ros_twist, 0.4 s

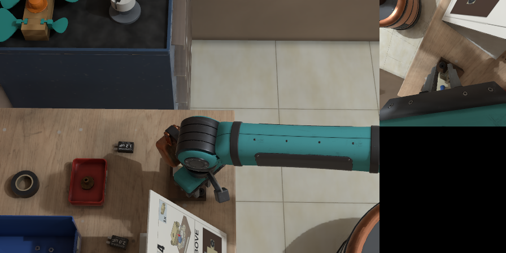R 701 -119 61, 0 0 -100, 75 66 0, 25. Camera 719 407 1363, 0 -46 -89, -100 3 -2

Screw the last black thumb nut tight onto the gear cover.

twist: {linear: {x: -0.001, y: -0.001, z: -0.045}, angular: {x: 0.00, y: 0.00, z: 0.00}}
gripper: {position: 0.025}
